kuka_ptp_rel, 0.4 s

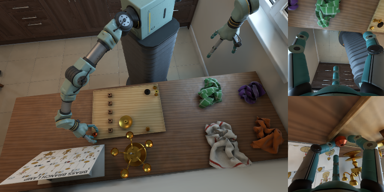R joints 56 79 -135 37 8 64 6, 289 -752 34, 50 16 -85, 41 82 40, 49, tips 0 -10 147, 37 21 147, -39 22 147. L joints 110 29 -89 99 -112 121 -60, 471 113 396, 0 0 -100, 0 -100 0, 142, tips 0 82 147, 71 -41 147, -71 -41 147. Torso joints 466. Base. Camera 623 -553 1010, -31 25 -92, 66 75 -2

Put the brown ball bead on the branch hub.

R: GRIP(29.3)
R: SET_thumb({thumb_x 0.0, thumb_y 0.2, thumb_z -0.6})
R: SET_index({index_x -7.3, index_y -4.2, index_z -1.5})
